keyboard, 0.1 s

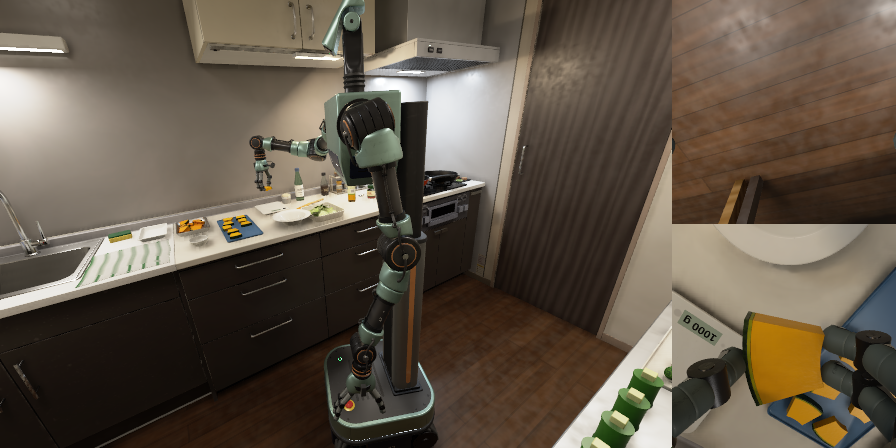R -406 313 1450, 2 100 0, -34 1 -94, 42, tips 0 -30 145, 12 29 147, -12 29 147. L 21 856 581, -8 99 -10, 99 9 11, 126, tips 0 75 145, 12 -74 147, -12 -74 147. Base. Camera 1359, -2 36 93, 100 6 0

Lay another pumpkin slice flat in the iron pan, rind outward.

R> x15 B -9 -15 -1.6
